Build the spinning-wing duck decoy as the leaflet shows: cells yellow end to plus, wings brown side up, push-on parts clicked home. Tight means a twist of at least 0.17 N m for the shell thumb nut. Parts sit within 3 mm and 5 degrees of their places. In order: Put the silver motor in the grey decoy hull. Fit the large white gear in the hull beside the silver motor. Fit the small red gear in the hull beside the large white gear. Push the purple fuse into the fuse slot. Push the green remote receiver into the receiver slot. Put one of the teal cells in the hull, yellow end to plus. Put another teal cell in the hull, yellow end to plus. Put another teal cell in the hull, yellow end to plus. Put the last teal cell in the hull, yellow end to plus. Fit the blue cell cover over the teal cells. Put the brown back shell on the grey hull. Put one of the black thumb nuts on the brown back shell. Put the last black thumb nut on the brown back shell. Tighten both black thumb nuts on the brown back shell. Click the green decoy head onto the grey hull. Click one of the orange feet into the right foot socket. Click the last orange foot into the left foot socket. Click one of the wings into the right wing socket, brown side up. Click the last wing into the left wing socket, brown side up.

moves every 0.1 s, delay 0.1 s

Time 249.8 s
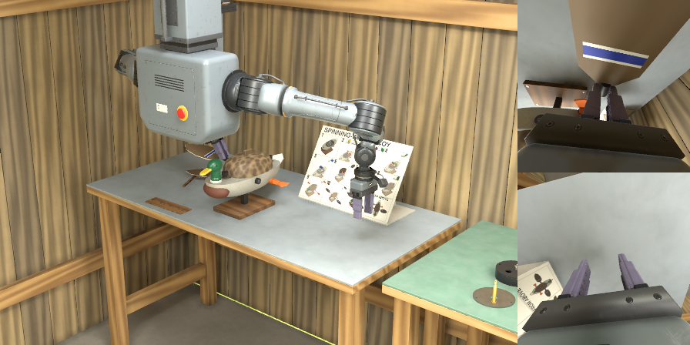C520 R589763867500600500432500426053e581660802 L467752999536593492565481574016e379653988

L510466484512525505500
L511469482511525506500
L512472481511525506500
L513474481510525505500
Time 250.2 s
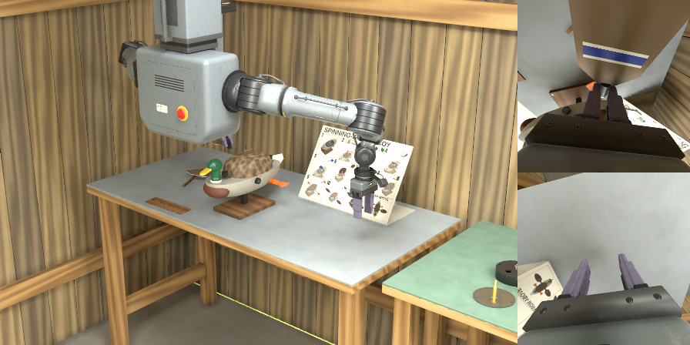C520 R589763867500600500432500426053e581660802 L472738995526597498589477539016e384647990

L513476480509526506500
L513478479509526507500
L514481478508525507500e531481505
L514482477508525507500e534480503
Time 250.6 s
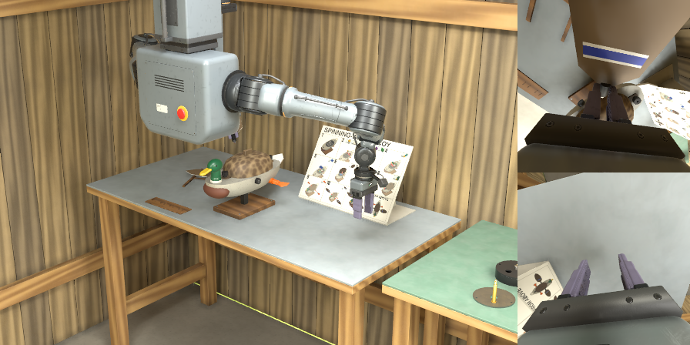C520 R589763867500600500432500426053e581660802 L477729987518598502598482503016e393642992

L515484477507526507500e536480501
L515486476506526508500e539474498
L515487476506526508500e543467493
L515488475505526508500e544467489
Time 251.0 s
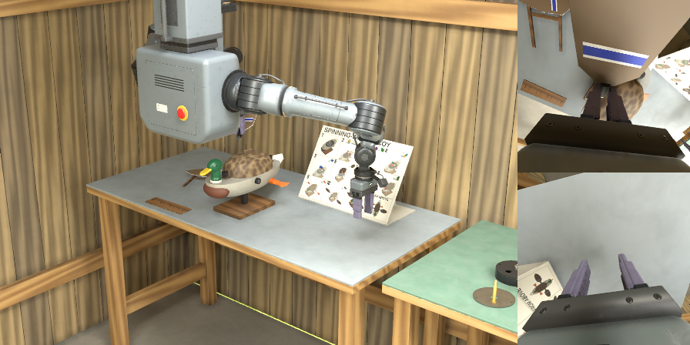C520 R589763867500600500432500426053e581660803 L484721975507599508591497458016e414628991

L515490474504525509500e544474487
L516492474504525509500e545473482
L516494474503526509500e544476479
L516495474503526509500e542484479
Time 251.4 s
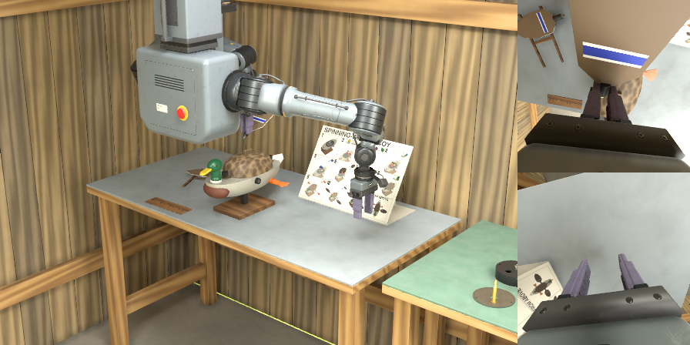C520 R589763867500600500432500426053e581660803 L490718965499599512571510430016e429619986

L516497472502525510500e542488477
L516498471501525510500e543482469
L517500472501526510500e542485466
L517502472501526511500e540494467
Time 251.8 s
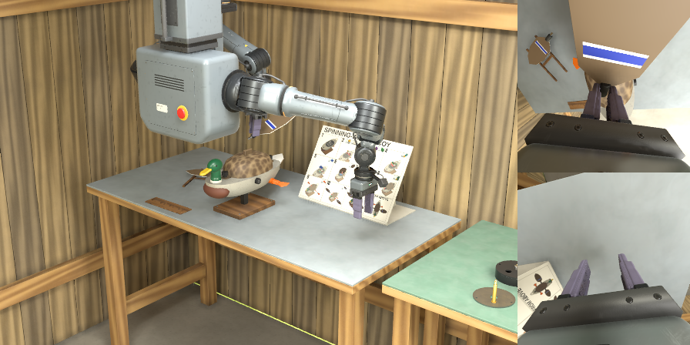C520 R589763867500600500432500426053e581660803 L498717951489598518531521407016e453610971

L517505470500525511500e539500467
L517507470499524511500
L516511470498524512500
L516514470498525512500
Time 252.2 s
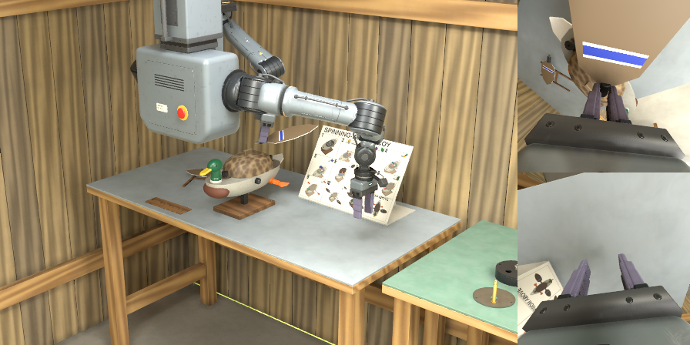C520 R589763867500600500432500426053e581660803 L505719940480595523495522403016e466610959

L515519470497525512500
L513525472497524512500
L509531477496522512500e527529467
L506535482496520511500e522542480
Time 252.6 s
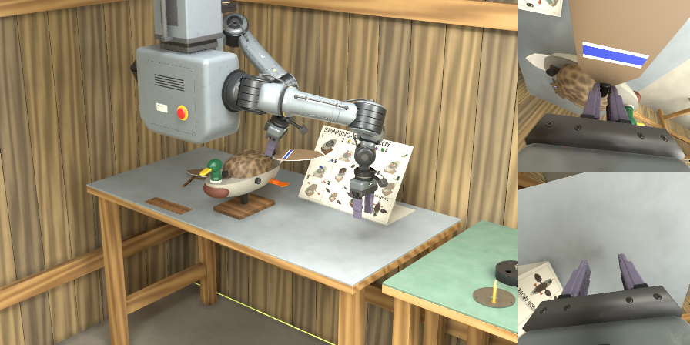C520 R589763867500600500432500426053e581660803 L511729927472592528455513412016e481617942

L500541490496518509500e515555497
L492548498497515508500e508560506
L489543504498509505500e503547505
Re501497502 L491529506500504502500e500526504
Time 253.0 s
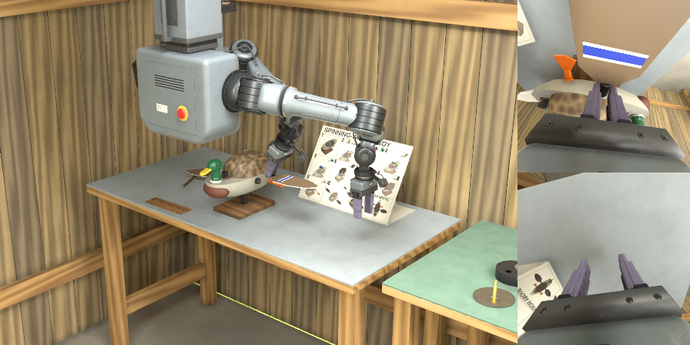C520 R589763867500600500432500426053e581660803 L510748924465589530434500425016e488640938

L495516506e499510503
hold
hold
hold
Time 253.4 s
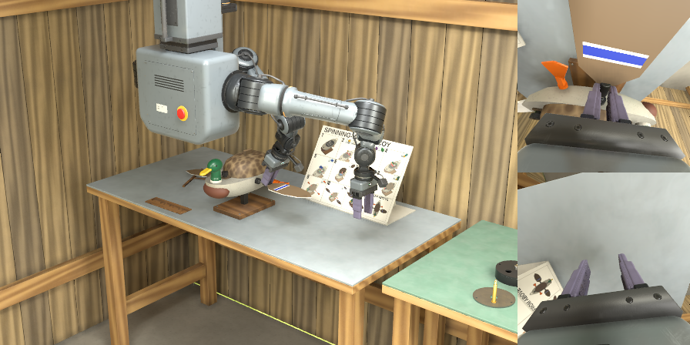C520 R589763867500600500432500426053e581659803 L508754925466588532432500426016e488647939

hold
L498500502499499499500
L496500503
L495500504
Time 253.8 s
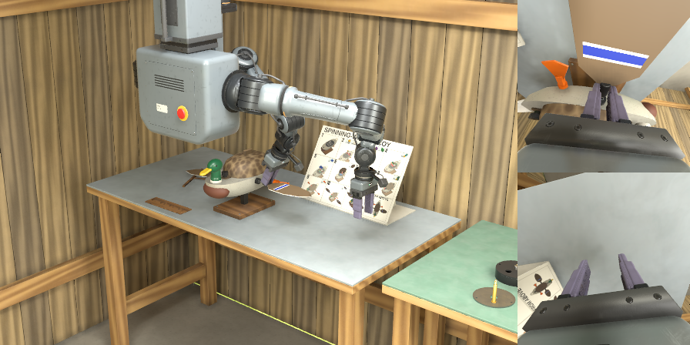C520 R589763867500600500432500426053e581659803 L507754926466589531433500426016e487646941

L496500503
L496500504
L496500504
hold
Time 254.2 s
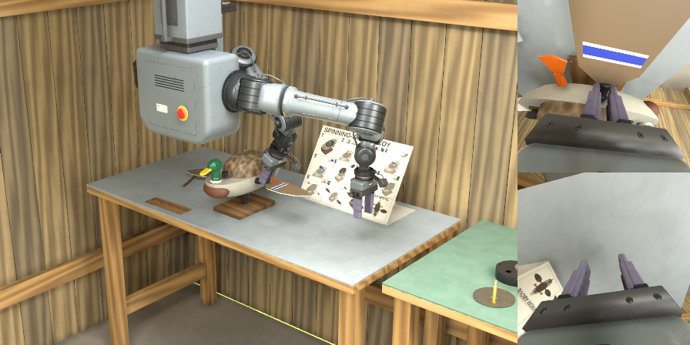C520 R589763867500600500432500426053e581659803 L505754927466589530433500426016e486646943

hold
hold
L498500502
L495500504
L494500505
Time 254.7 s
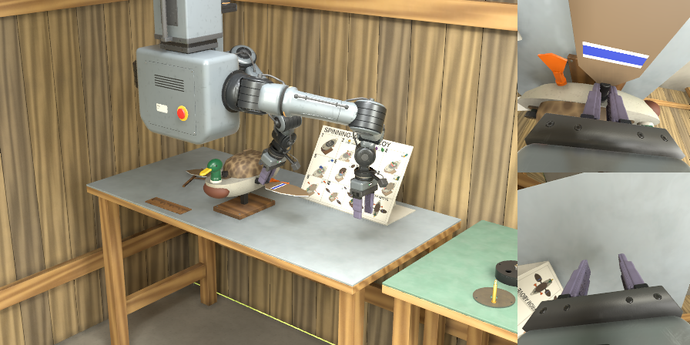C520 R589763867500600500432500426053e581659803 L504754928466589531433500426016e486646944

L495500505
L495500505
L493500506
L491500508
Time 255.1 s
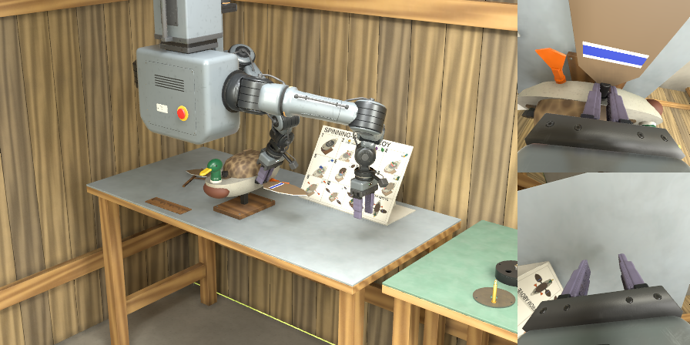C520 R589763867500600500432500426053e581659803 L503754929467589530433500426016e485645946

L489500510
hold
hold
hold
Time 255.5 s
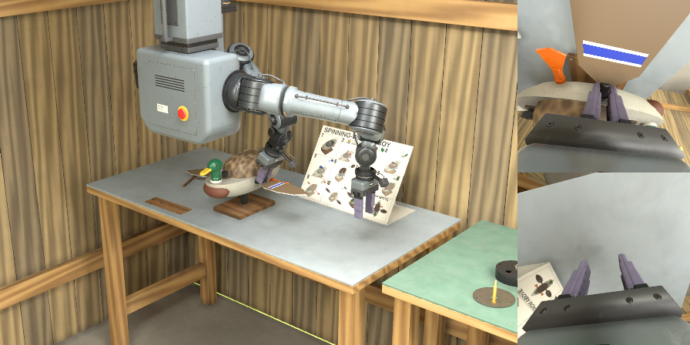C520 R590763866500600500432500426053e581659803 L503754930469591529433500426016e483645949

hold
L492499507
L494499505
L497499503
L499499501
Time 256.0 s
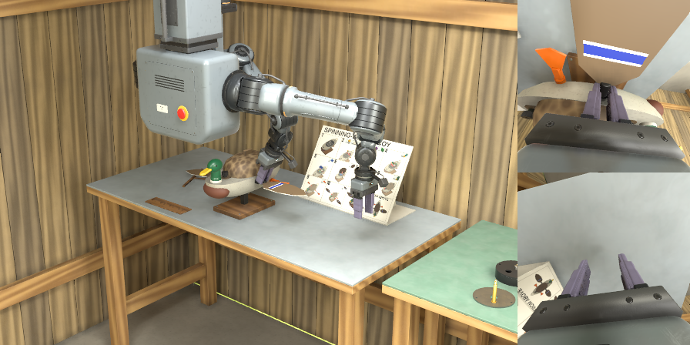C520 R589763867500600500432500426053e581659803 L503755930468590529433500426016e484645948

L501499499
L503499497
L504499496
hold
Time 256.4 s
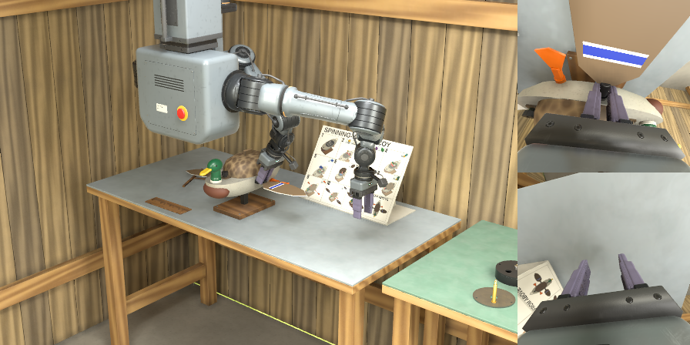C520 R589763867500600500432500426053e581659803 L503754930466589531433500426016e485646946

hold
L504500496500500499510
L504500496500500499507
hold
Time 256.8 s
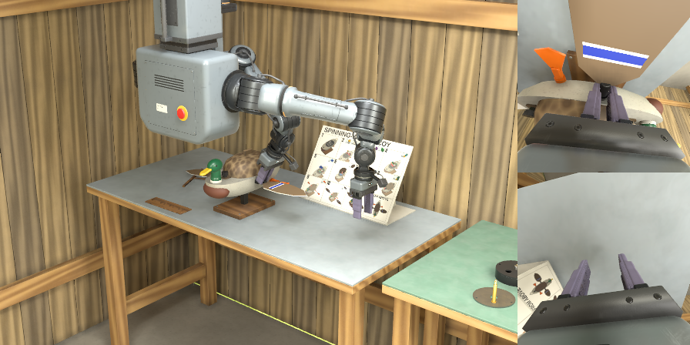C520 R589763867500600500432500426053e581659803 L503754930465588531433500426016e485646945

hold
hold
hold
L503495497
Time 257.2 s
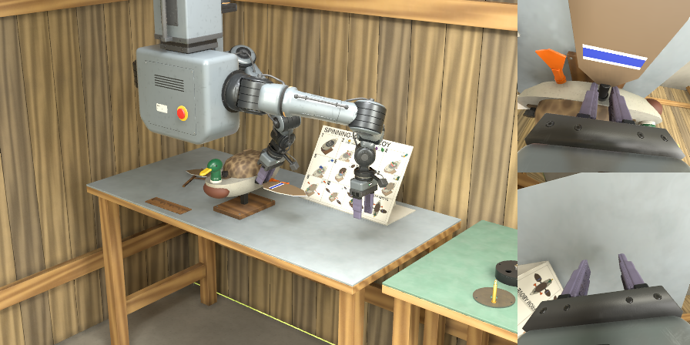C520 R589763867500600500432500426053e581659803 L503754929465588531433500426023e486646944

L505486496e501481497
L506480495e501476495
L504479496e500481496
L502478498500499500500e498478498
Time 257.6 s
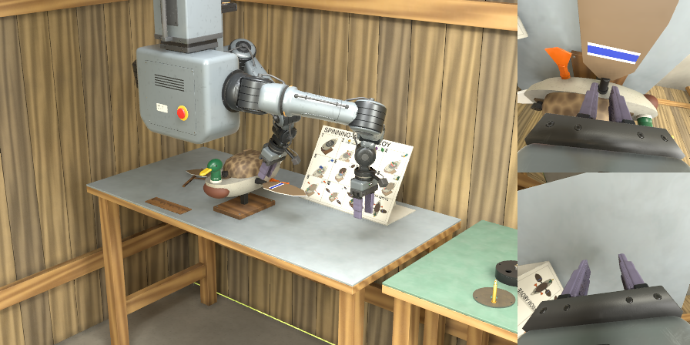C520 R589763867500600500432500426053e581659803 L505748927466589531433500426023e486640943

L501473500500498499500e496471498
L500467504501491495500e489466508
L498461509503481488500e480460519
L495462515504474484500e473461526
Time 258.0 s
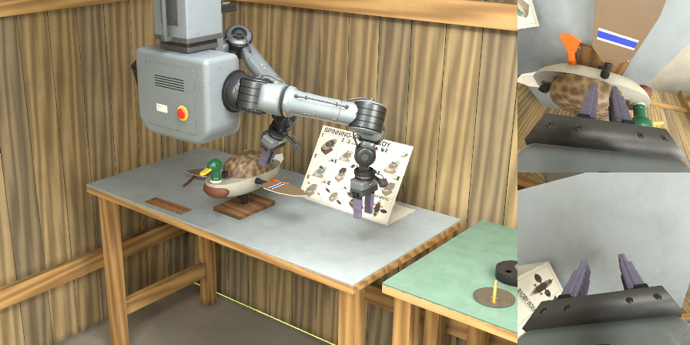C520 R589763867500600500432500426053e581659803 L505735928469590529441506419023e484628943

L494469520504471484500e469465527
L492477524503470484517e466475531
L491484527502470485500e464486536
L491491528501470485500
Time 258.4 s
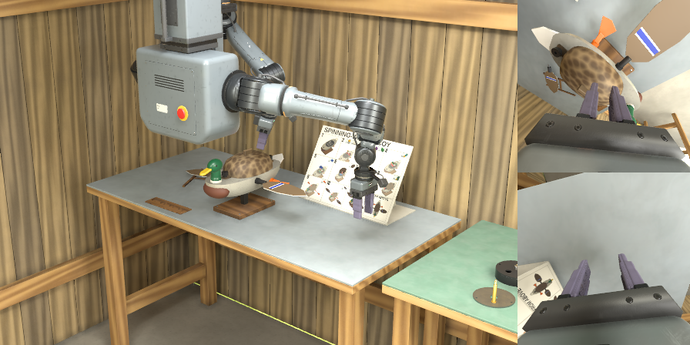C520 R589763867500600500432500426053e581659803 L502722938481595523485521403023e470613956

L491497528500469485500
L490501528499469486500
L491504527498469487500
L492505526497469487500
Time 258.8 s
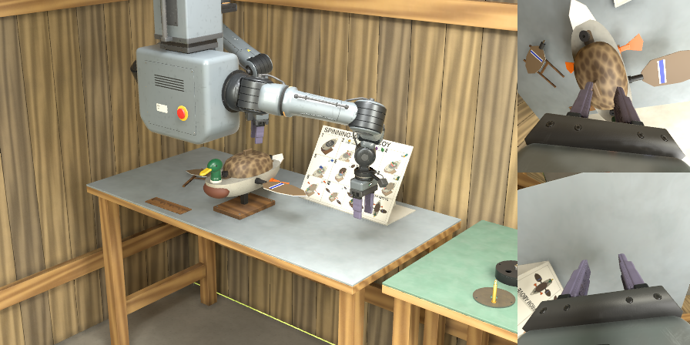C520 R589763867500600500432500426053e581659803 L498721952495599515541516410040e449614976

L492506526496469487500e460510525
L491508525495469488500
L492509524494468488500
L492510523493468489500
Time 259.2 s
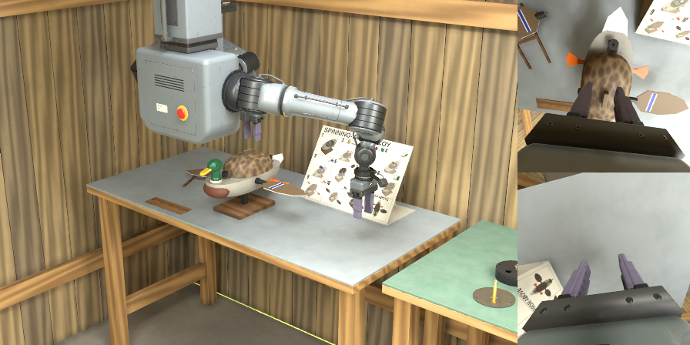C520 R589763867500600500432500426053e581659803 L495724962506599509577501436040e435618984

L492510523492469490500
L493511524491469490500e459518512
L493512524490469490500
L492512523489469491500
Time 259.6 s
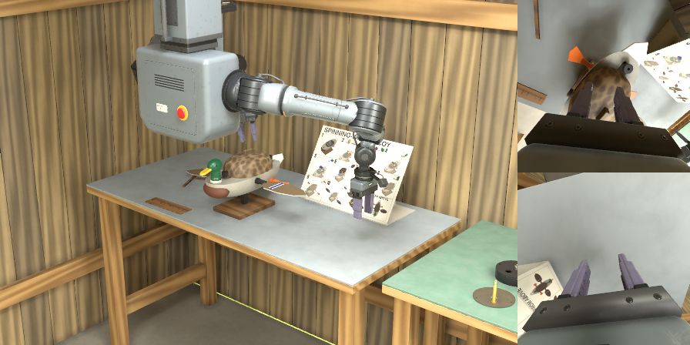C520 R589763867500600500432500426053e581659803 L491729972519598503596482480040e417627991

L491512523488470492500
L492513524487470492500
L492514524486470492500
L492514524485471493500e472518497
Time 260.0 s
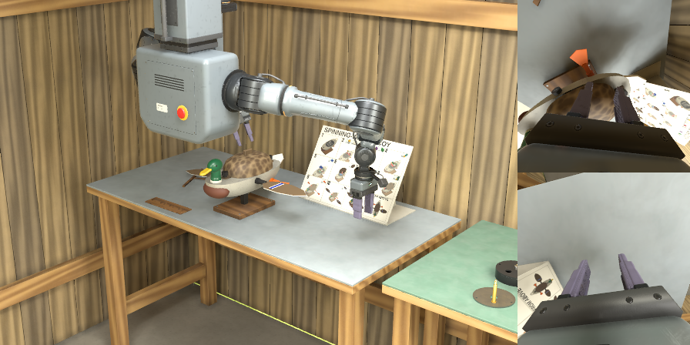C520 R589763867500600500432500426053e581659803 L487735984533594495588471537040e396639993

L492515525484471494500e474515497
L491516526483471494500e476517496
L490518527482471494500e479517495
L489520529482472495500
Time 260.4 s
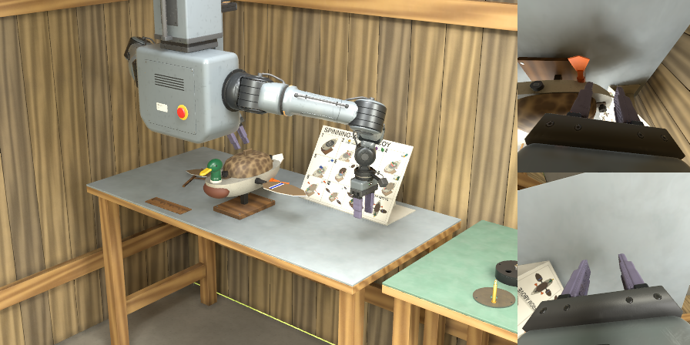C520 R589763867500600500432500426053e581659803 L484742994544589489564478574040e388644991

L490521532481473496500
L488525535483478497500
L486528538489486497500
L484531540495493498500
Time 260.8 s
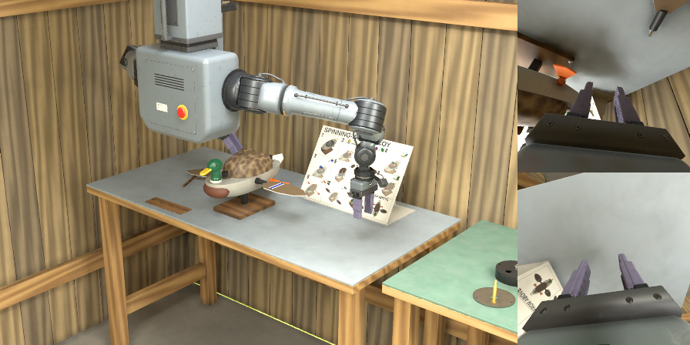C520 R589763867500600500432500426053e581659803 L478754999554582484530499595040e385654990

L484533540498497500500
L484534540
L484534539
L487530533501500500500
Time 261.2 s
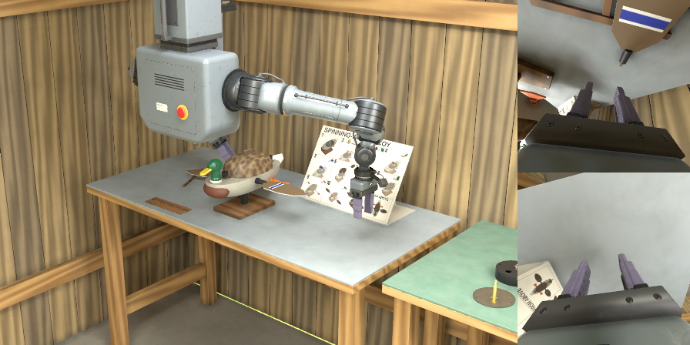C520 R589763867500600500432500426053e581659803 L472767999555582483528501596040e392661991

L491523523
L495514512
L498506505
hold
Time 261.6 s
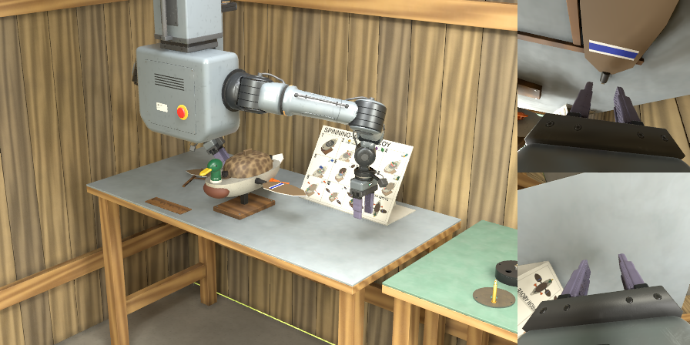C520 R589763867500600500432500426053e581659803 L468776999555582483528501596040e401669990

hold
hold
L506512498501501500500
L512523496
L512522495
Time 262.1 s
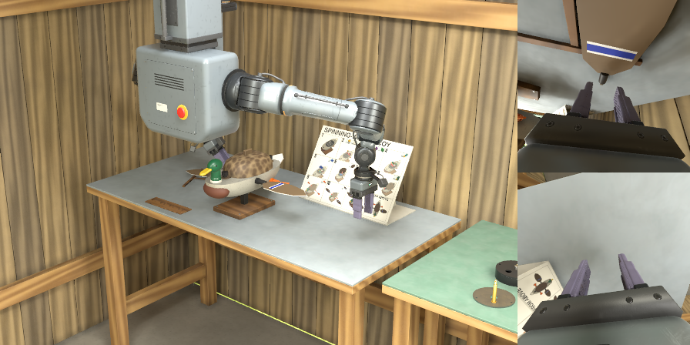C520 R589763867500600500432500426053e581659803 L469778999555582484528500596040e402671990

L507513498
L503507500
L501504500
hold
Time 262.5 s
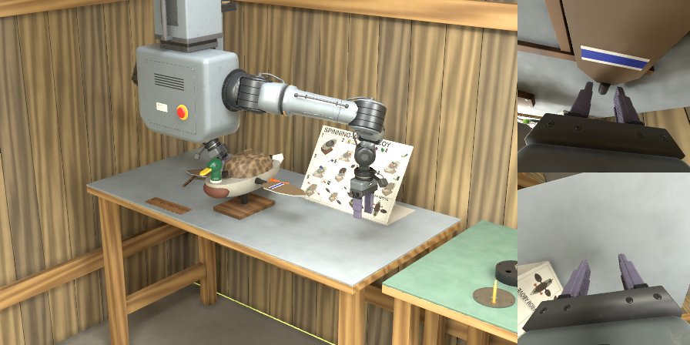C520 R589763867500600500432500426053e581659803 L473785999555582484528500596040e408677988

hold
L501500500500500500460
hold
hold
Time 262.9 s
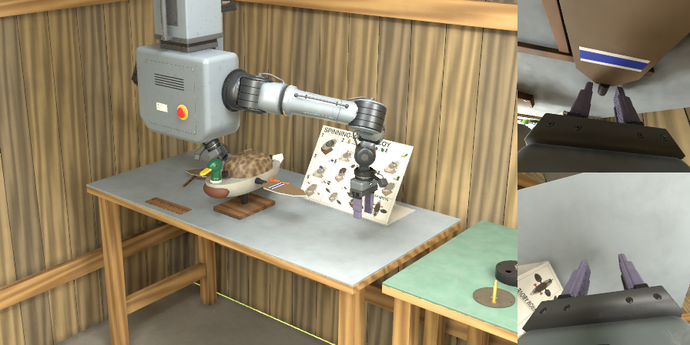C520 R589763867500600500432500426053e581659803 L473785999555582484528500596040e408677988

hold
hold
hold
hold
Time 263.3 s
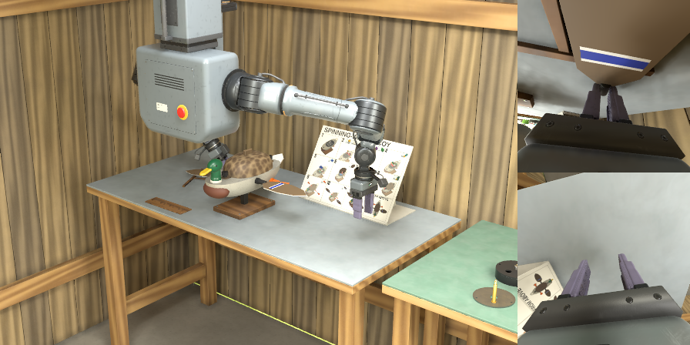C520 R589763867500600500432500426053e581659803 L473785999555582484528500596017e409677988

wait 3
L500496500
L499492498500501500500
L497487492e485483507
L494484483500502500500
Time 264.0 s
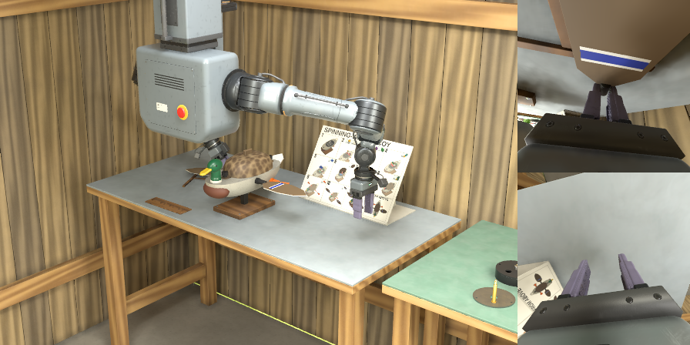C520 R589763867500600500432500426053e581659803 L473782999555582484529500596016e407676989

L490481471500506500500
L488478462500510501500
L488478458500512501500
L488479457500513501500
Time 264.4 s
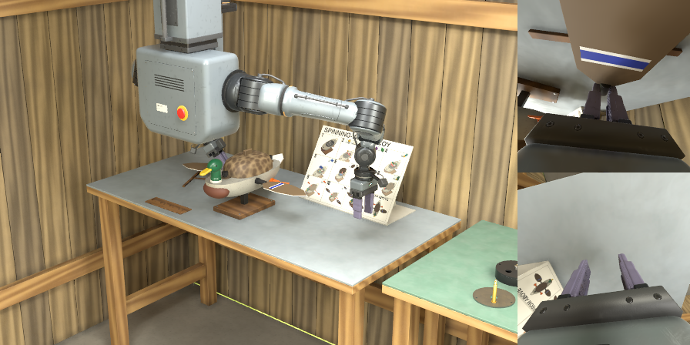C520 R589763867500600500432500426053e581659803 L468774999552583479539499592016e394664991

L488479456499514501500
L488479456499514500500
L490480456499514500500
L490482455499513500500
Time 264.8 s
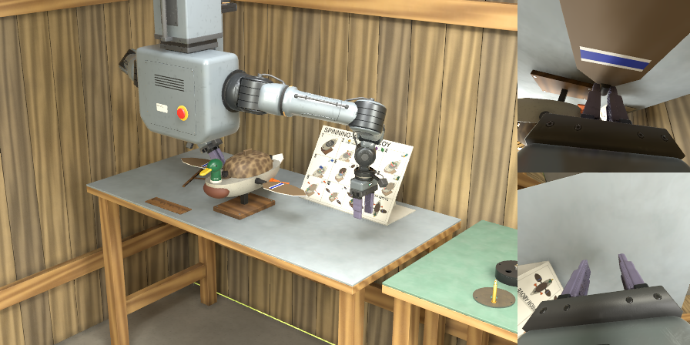C520 R589763867500600500432500426053e581659803 L463763997546583468559499581016e381655989

L492482455499510500500
L493483454499507500500
L498485455
L501489457
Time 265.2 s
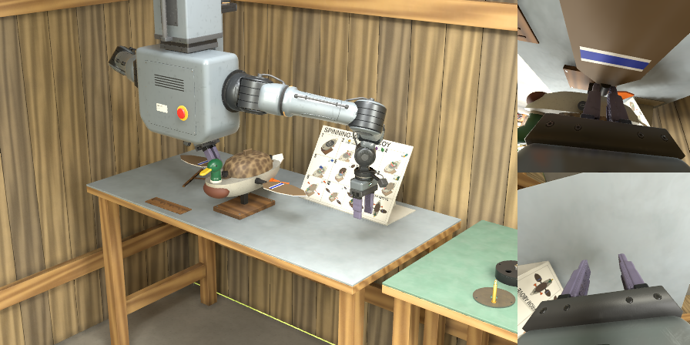C520 R589763867500600500432500426053e581659803 L460756977542583462567500574016e372652986

L505494466
L507498479
L505500490
hold
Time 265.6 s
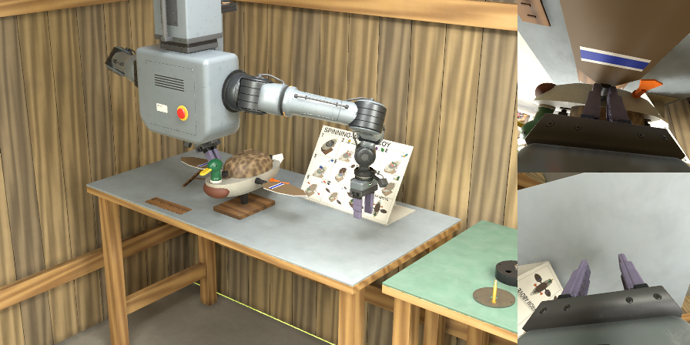C520 R589763867500600500432500426053e581659803 L462754967542582462567500574016e371653985

hold
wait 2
L503499498
L505499496500501500500
L505500496
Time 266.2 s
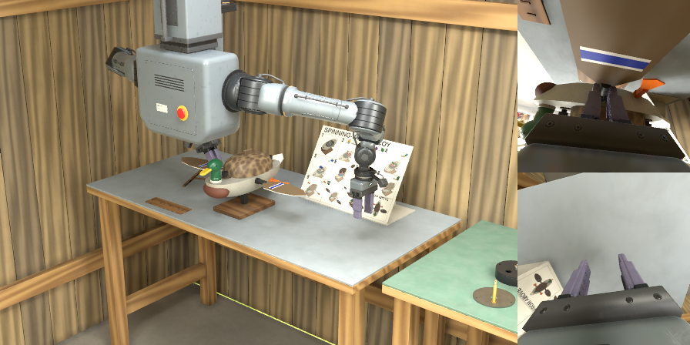C520 R589763867500600500432500426053e581659803 L463754966542582462567500574016e373653986

L504500497
L504500497
L504500497
L502500498
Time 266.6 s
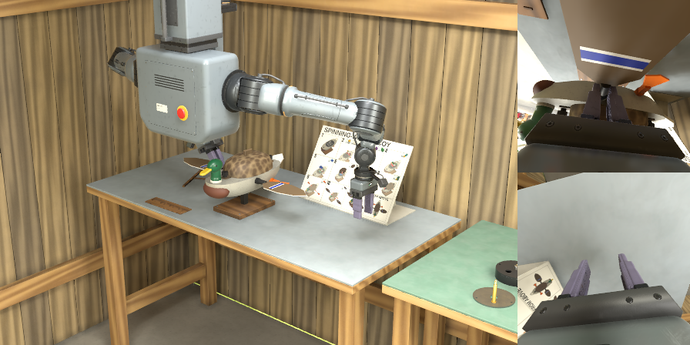C520 R589763867500600500432500426053e581659803 L465754964541582461568500573016e374653986

hold
hold
L502500498
L505500496
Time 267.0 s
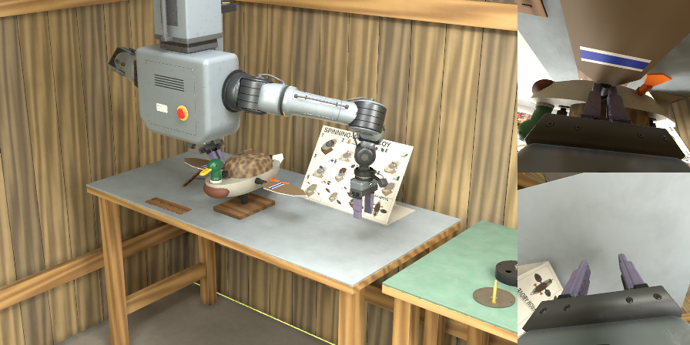C520 R589763867500600500432500426053e581659803 L465754964542582461568500573016e374653986

L506500495
L505499495
L505499495
L507499493
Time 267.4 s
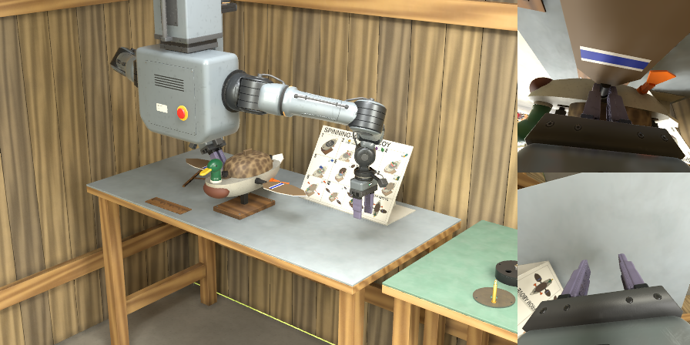C520 R589763867500600500432500426053e581659803 L467754962541583462568500574016e376654987

L509499491
L511499490
L511499490
hold
